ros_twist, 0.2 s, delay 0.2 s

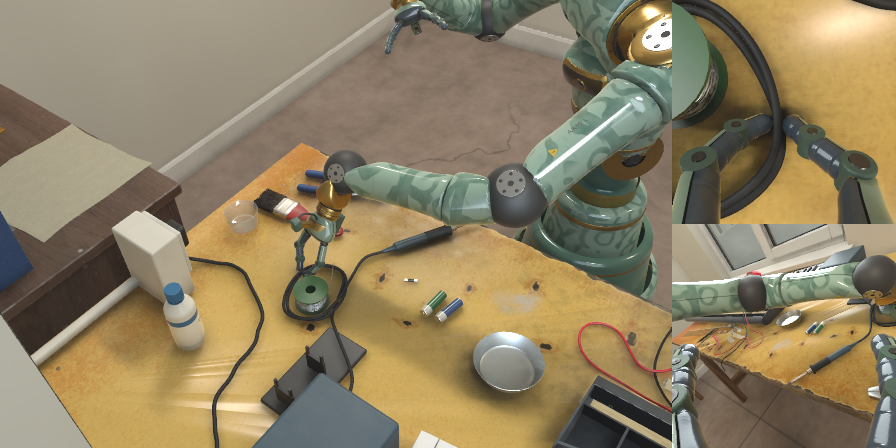R 346 -86 240, 7 99 -7, 92 -9 -37, 83, tips 0 -50 96, 0 49 97. L 575 178 10, 49 29 -82, 52 -86 0, 5, tips 0 5 97, 0 -11 97. Camera 545 890 792, -3 -71 -70, -99 11 -7

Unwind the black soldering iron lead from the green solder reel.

right_twist: {linear: {x: 0.005, y: 0.000, z: -0.002}, angular: {x: 0.00, y: 0.00, z: 0.00}}
right_gripper: {position: 0.083}
right_thumb: {thumb_x: 0.000, thumb_y: 0.000, thumb_z: 0.000}
right_index: {index_x: 0.000, index_y: 0.000, index_z: 0.000}
left_twist: {linear: {x: -0.004, y: -0.004, z: 0.044}, angular: {x: 0.00, y: 0.00, z: 0.00}}
left_gripper: {position: 0.000}
left_thumb: {thumb_x: 0.000, thumb_y: -0.005, thumb_z: -0.001}
left_index: {index_x: 0.000, index_y: 0.006, index_z: -0.001}
